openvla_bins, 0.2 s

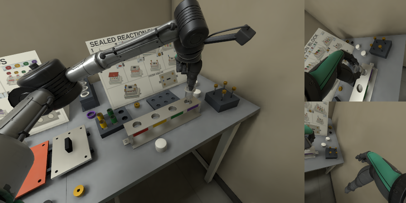R 332 -109 212, 9 76 64, 32 -63 71, 96, tips 15 -12 123, 21 106 124, 4 106 125, -13 107 122, -28 104 102. L 130 -59 440, 9 77 64, -26 64 -73, 20, tips 16 -29 124, 24 -64 125, 6 -65 125, -10 -43 56, -22 -42 51. Base. Head 24 27. Camera 390, -10 -76 -64

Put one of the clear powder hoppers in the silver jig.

128 128 128 128 128 128 255 128 128 128 128 128 128 128 128 128 128 128 128 128 128 128 127 130 129 134 129 126 13 128 128 128 128 128 128 128 128 128 128 128 128 128 128 128 128 128 128 128 128
